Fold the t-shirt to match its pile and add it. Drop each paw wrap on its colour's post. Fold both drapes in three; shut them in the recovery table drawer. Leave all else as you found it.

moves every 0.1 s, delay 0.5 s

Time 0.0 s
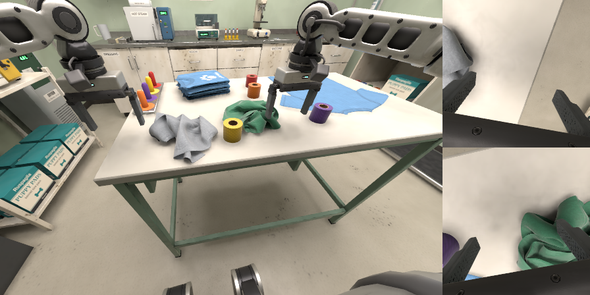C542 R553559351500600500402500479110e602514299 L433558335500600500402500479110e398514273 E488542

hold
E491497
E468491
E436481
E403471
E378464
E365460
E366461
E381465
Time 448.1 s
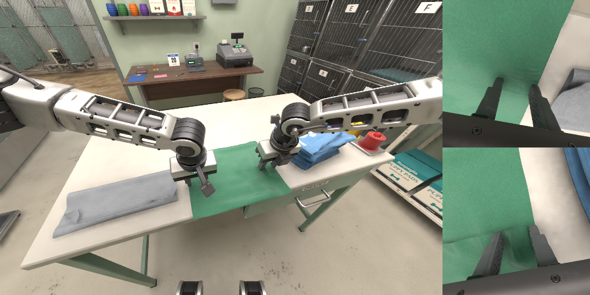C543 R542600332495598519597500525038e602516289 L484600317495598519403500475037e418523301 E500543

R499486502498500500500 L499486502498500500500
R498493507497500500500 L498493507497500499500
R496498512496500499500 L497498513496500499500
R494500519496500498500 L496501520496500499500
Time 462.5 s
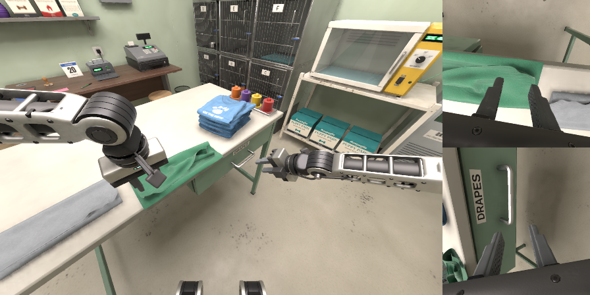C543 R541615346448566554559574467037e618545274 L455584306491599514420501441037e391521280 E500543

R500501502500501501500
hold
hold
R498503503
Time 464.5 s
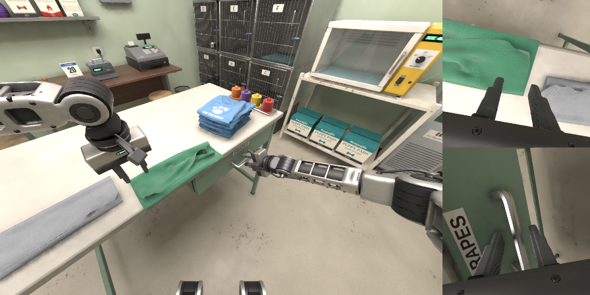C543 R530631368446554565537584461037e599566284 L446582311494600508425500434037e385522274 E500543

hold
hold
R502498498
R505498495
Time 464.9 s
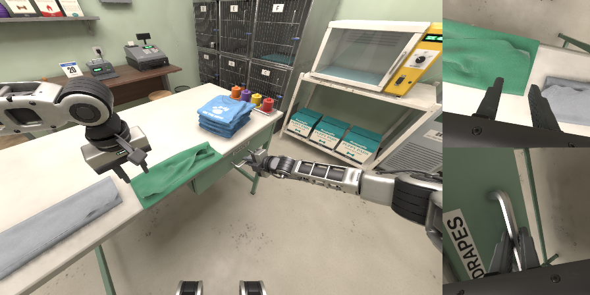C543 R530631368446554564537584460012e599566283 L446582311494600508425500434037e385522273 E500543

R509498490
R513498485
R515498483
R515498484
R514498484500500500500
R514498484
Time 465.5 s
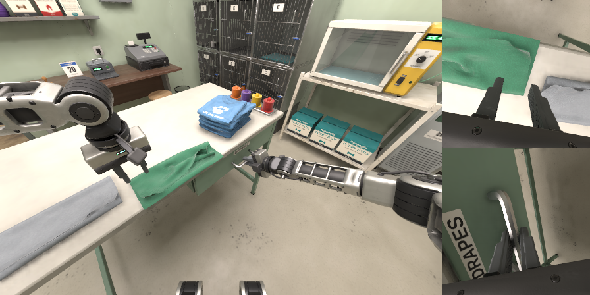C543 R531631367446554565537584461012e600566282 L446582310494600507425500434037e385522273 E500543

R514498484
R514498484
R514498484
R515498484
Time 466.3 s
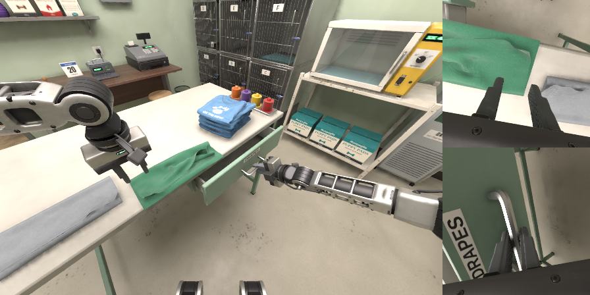C543 R541631356446554565537584461012e610567272 L446582311494600508425500434037e385522273 E500543

R515498484
R515498484
R515498484
R514498484
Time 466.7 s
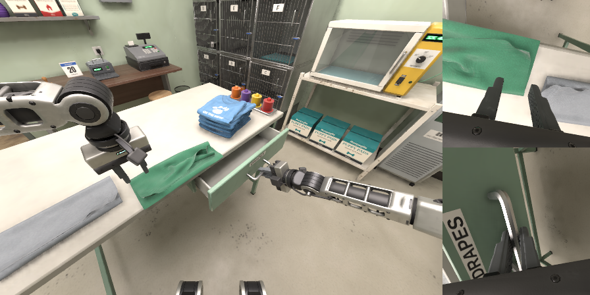C543 R546631351446554565537584461012e614566266 L446582311494600508425500434037e385522273 E500543

R512498487
R509498490
R506498493
hold
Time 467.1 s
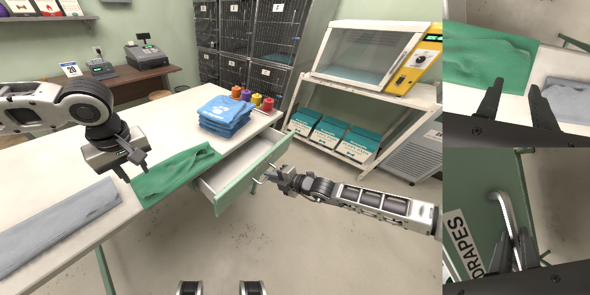C543 R551631345446554565537584461012e618564261 L446582311494600508425500434037e385522273 E500543

hold
R506498493
R509498490
R513498486
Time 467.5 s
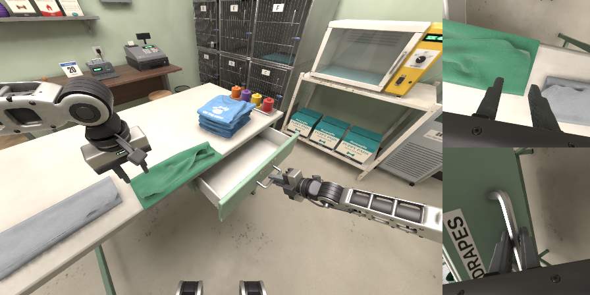C543 R555631342446554565537584461012e621563257 L446582311494600508425500434037e385522273 E500543

R515498484
R516498483
R515498483
R516498483
R516498483
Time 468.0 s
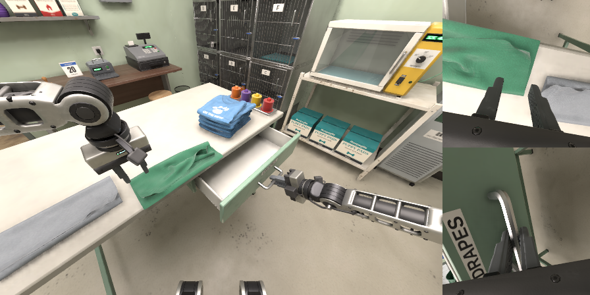C543 R556631340446554565537584461012e621562256 L446582311494600508425500434037e385522273 E500543

R516498483
R516498484
R516498483
R515498484
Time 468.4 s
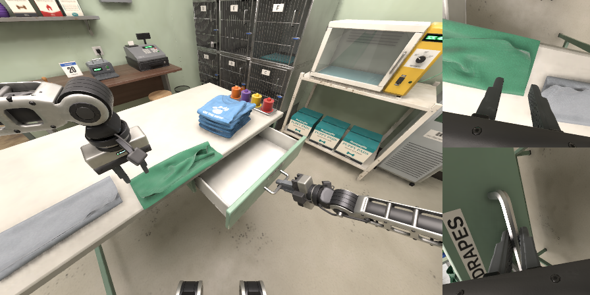C543 R561631335446554565537584461012e624559251 L446582311494600508425500434037e385522273 E500543

R513498486
R510498489
R507498493
hold
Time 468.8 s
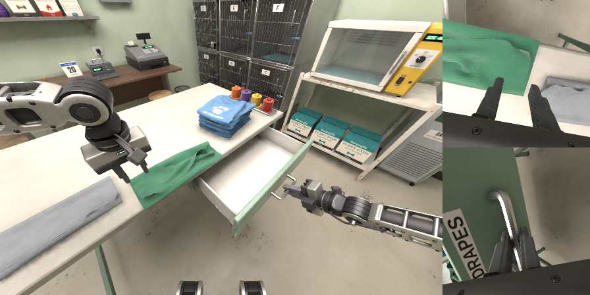C543 R567631329446554565537584461012e627555247 L446582311494600508425500434037e385522273 E500543

hold
R502498498500500500524
R501498499
hold
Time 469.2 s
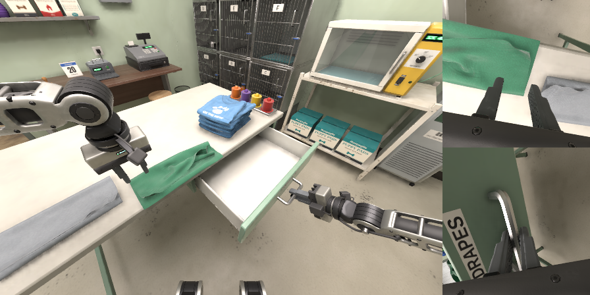C543 R571631324446554565537584461012e628552243 L446582311494600508425500434037e385522273 E500543

R500501499
hold
hold
hold
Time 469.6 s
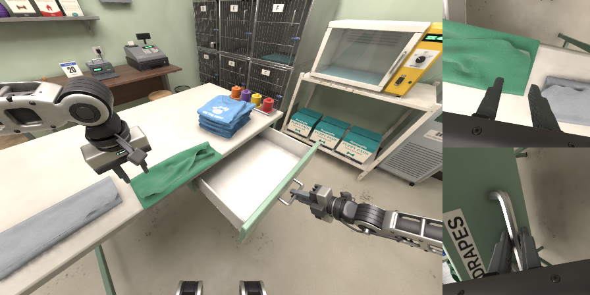C543 R571631324446553565537584461029e628552244 L446582311494600508425500434037e385522273 E500543

hold
R503500497498501497500
R506499493496502493500
R508496490494503491500
R508494489492503489500
R507491491491503488500
R505488495492504487500
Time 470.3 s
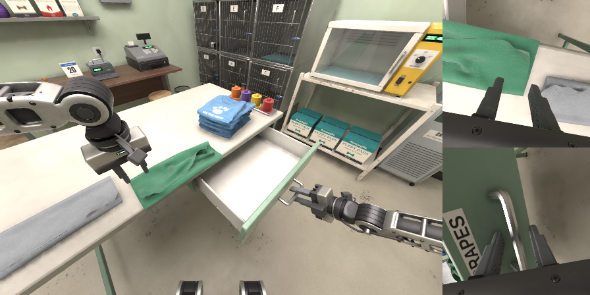C543 R571631324446554565537584461036e628552244 L446582311494600508425500434037e385522274 E500543

R503481498491503488500
R501473501489501489500
R499462503488499490500
R498453503488499491500
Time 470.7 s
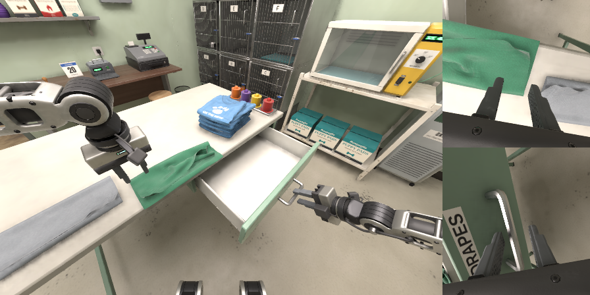C543 R574629320456566561545575452036e630549239 L446582311494600508425500434037e385522274 E500543

R497452504488499491500
R495458505488499491500
R491468506491499494500
R486476507495499497500
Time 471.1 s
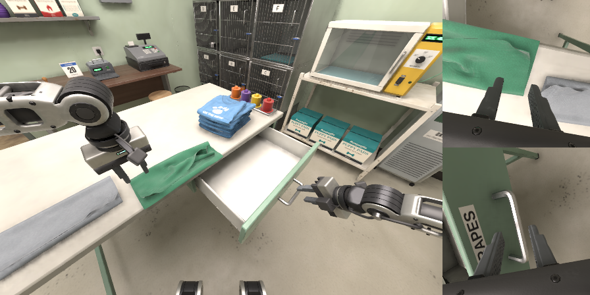C543 R576621319472580552555558441036e631545239 L446582311494600508425500434037e385522274 E500543

R477481509497500499500
R468483511498500500500
R460485514498500501500
R455486515498500501500
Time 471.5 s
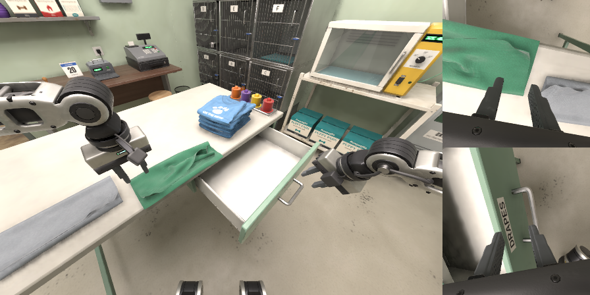C543 R574601321482591537563539433036e630545245 L446582311494600508425500434037e385522274 E500543

R451488516498499500500
R449490516498499500500
R449493516499499501500
R451495515499499501500
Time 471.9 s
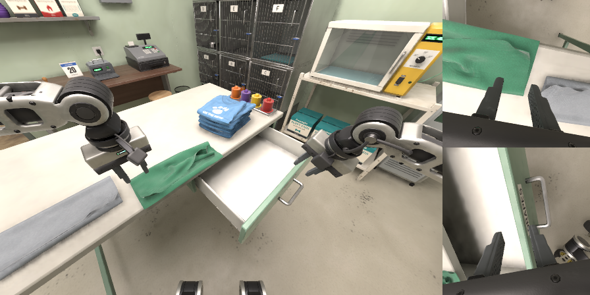C543 R565592325484594531565534431036e624553258 L446582311494599508425500434037e385522274 E500543

R454497514498500501500
R457499514
R458500514499499501500
R458500514499499501500
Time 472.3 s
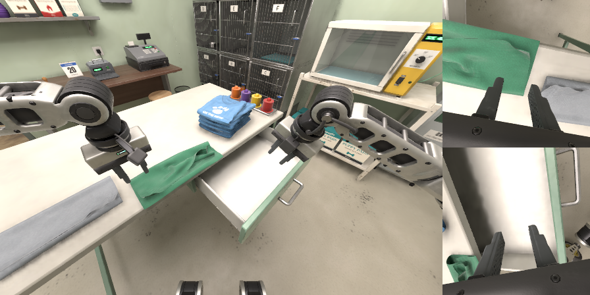C543 R544586332484595528565532431036e609559279 L446582311494599508425500434037e385522274 E500543

R458500513
R457500513499500501500
R457499514
R459500513499499501500
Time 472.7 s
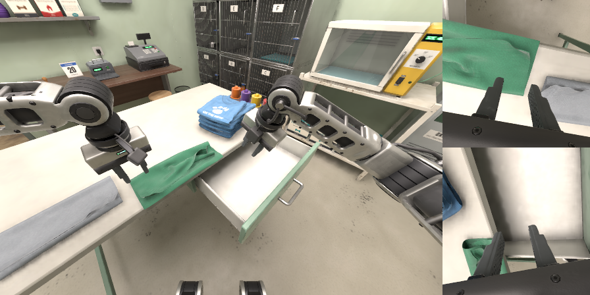C543 R523585338482595525565530430036e591560292 L446582311494599508425500434037e385522274 E500543

R467500511
R478500507499500501500
R489499504500500501500
hold
